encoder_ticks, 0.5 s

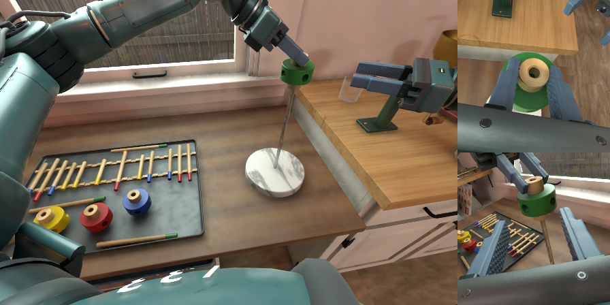R joints 104 47 -112 88 17 40 -102, 554 -68 376, 19 98 -7, 98 -19 0, 56. L joints 96 38 -78 84 114 -57 156, 579 54 386, 30 -74 -60, -93 -38 1, 30. Torso joints 423. Base. Head 21 45. Camera 105 29 553, 66 25 -71, 36 -93 0
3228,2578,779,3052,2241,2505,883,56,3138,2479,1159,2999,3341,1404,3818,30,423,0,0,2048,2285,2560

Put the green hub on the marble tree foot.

3223,2578,780,3052,2241,2504,878,56,3035,2503,1130,3044,3298,1498,3778,19,426,0,0,2048,2284,2560
